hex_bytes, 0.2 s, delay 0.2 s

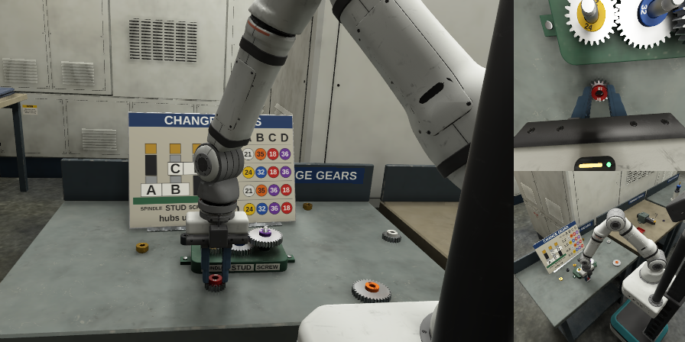R -54 420 729, 0 100 0, 99 0 16, 25. Base. Camera 1306, 2 28 96, 100 -6 0

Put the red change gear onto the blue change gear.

8578326257FD7FE7E2DD1800800800
